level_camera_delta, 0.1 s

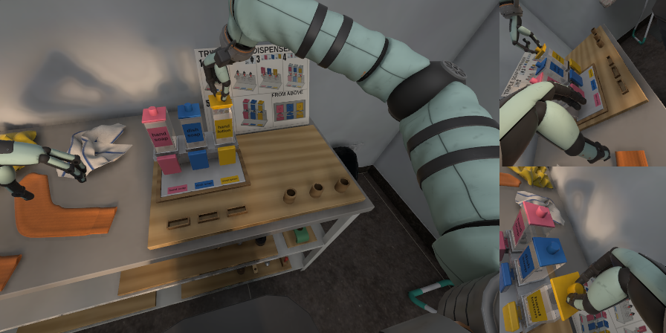R -64 251 430, 1 100 0, -73 1 68, 7, tips 13 25 104, 13 50 105, 6 38 53. L -342 306 206, 0 100 1, -83 0 -56, 67, tips 12 1 104, 20 -79 105, 6 -79 106. Base. Head -14 43. Camera 1366, 2 77 64, 100 -3 0

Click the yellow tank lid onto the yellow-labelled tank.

R500502500499499498493t501509498i501491497m500500500 L500500500500500500499t500501500i500500500m500499500 E500501
